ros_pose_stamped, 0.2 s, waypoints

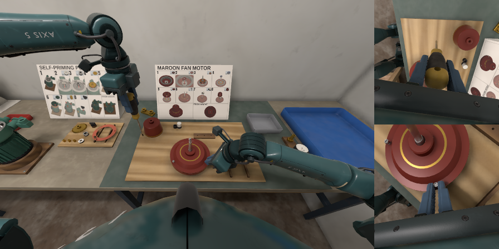R 381 -87 871, 30 41 -86, 79 -61 -1, 8. L 474 187 1070, 0 0 -100, 98 -20 0, 33. Base. Head 0 45. Camera 111 0 1337, 71 0 -70, 0 -100 0
right_pose: {position: {x: 0.3807, y: -0.0869, z: 0.8707}, orientation: {x: -0.866, y: -0.427, z: -0.231, w: 0.120}}
right_gripper: {position: 0.0076}
left_pose: {position: {x: 0.4739, y: 0.1871, z: 1.0699}, orientation: {x: 0.775, y: 0.632, z: 0.000, w: 0.001}}
left_gripper: {position: 0.0325}
base: {forward: 0.0000, left: 0.0000, turn_left: 0.000}
head: {pan: 0.001, tilt: 0.779}

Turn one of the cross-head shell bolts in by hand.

right_pose: {position: {x: 0.3794, y: -0.0880, z: 0.8685}, orientation: {x: -0.862, y: -0.426, z: -0.245, w: 0.121}}
right_gripper: {position: 0.0001}
left_pose: {position: {x: 0.4739, y: 0.1870, z: 1.0702}, orientation: {x: 0.775, y: 0.632, z: 0.000, w: 0.001}}
left_gripper: {position: 0.0185}
base: {forward: -0.0001, left: 0.0000, turn_left: 0.000}
